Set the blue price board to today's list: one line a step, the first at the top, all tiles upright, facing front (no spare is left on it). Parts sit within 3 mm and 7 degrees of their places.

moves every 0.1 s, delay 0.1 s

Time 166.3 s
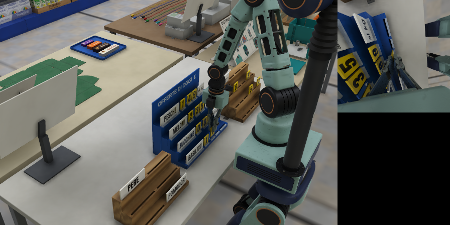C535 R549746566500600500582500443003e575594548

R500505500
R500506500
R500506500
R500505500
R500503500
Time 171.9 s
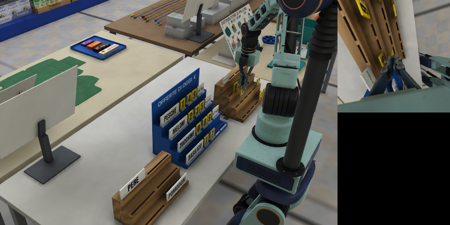C535 R586727617500600501582500443003e603596555

R467506456
R467507456
R468509456
R468510456
R469512458
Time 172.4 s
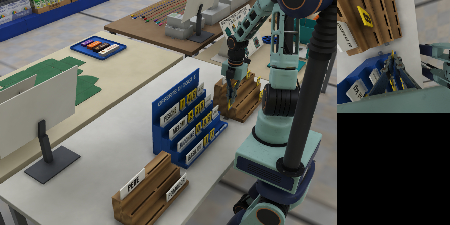C535 R570731595501600500582500443003e595591548

R470514459
R473516464
R477518469
R485520480
R493522490
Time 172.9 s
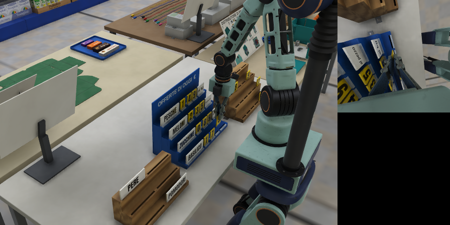C535 R555740575501600500582499443003e583592547

R498519498
R501511501
R501504501501500500500
R500501500
hold
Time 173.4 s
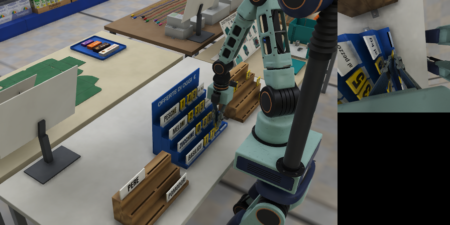C535 R555746574500600500582500443003e580594551

hold
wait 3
R500502500
R500504500
R500505500
R500505500
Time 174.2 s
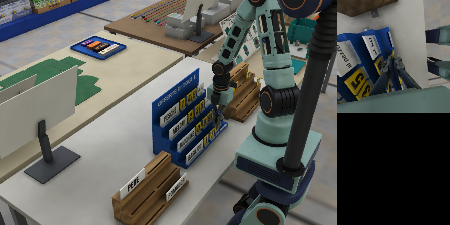C535 R555747574500600500582500443003e579595552

R500505500
R500506500
R500505500
R500504500
R500502500500500500510
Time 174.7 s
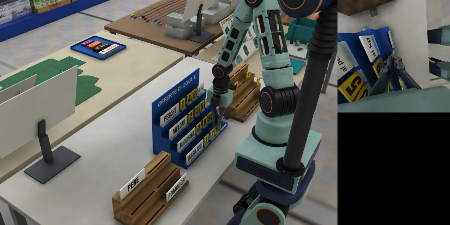C535 R555750574500600500582500443003e577597554

R500501500500500500508
hold
hold
hold
hold
hold
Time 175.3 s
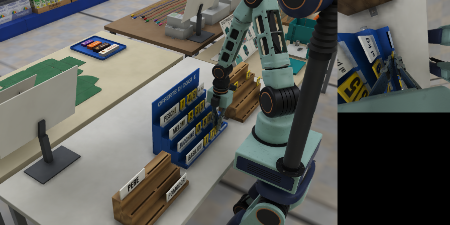C535 R555750574500600500582500443014e577597555

hold
hold
hold
R500487500
R500474501
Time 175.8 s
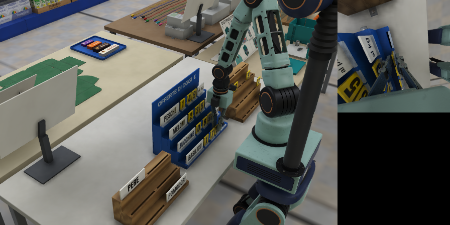C535 R555750574500600500582500443014e577597555

R504465508
R507463516
R509460525
R509459531499500500500
R509461536
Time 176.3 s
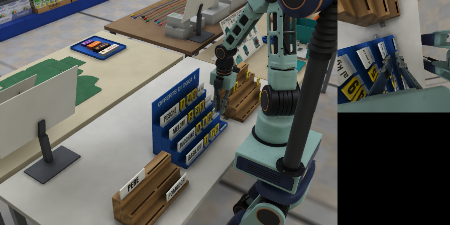C535 R558728584500600500582500443014e590588541

R510463540499500500505
R511465543
R511468545
R510473546
R510479545
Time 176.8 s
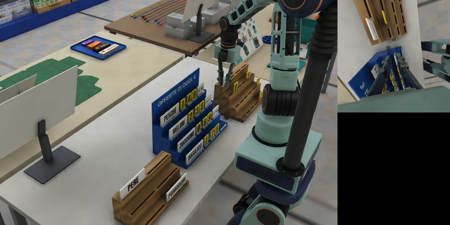C535 R564710607500600499582500443019e594589543

R510488543
R510496540
R509505533
R507512526
R504519515
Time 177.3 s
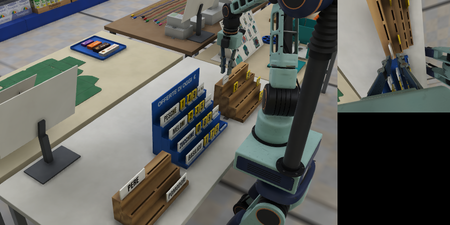C535 R568708626500600499582499443019e596594553

R501521505
R500516500
R500509499
hold
R500501500
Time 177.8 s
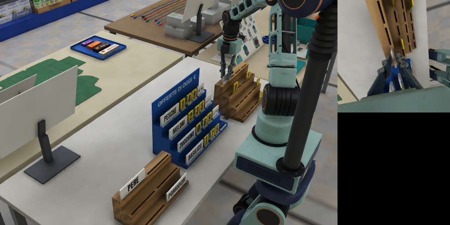C535 R569716628500600499582499443019e596598559

hold
hold
hold
R500499500500500500481
hold
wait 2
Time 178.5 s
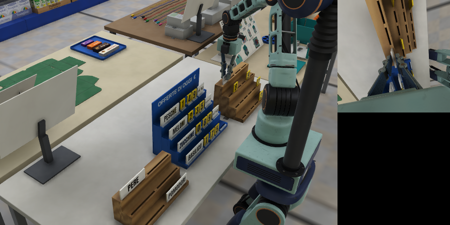C535 R569716628500600500582499443009e596598559

hold
hold
R500494500
R500482500
R499476497
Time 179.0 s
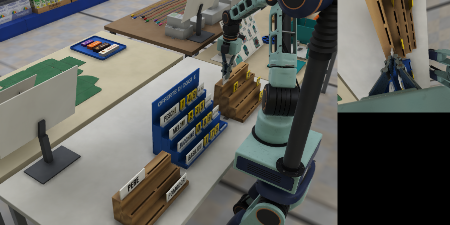C535 R569714628500600500582500443003e596597558

R499480491
R498489485
R498498480
R497506476
R497511473
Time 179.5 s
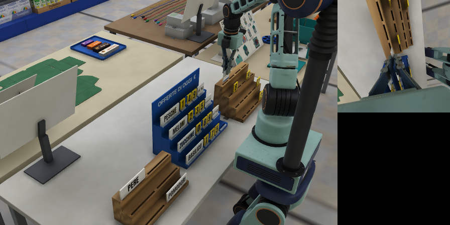C535 R568707622500600500582500443003e596593551

R496515471
R496519470
R496523469
R496525469
R496526470
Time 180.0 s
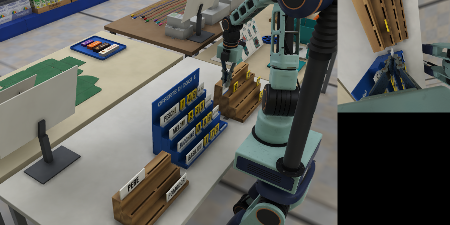C535 R566718604500600500582500443003e594590544

R495527471
R495528473
R496529476
R496529479
R497527483
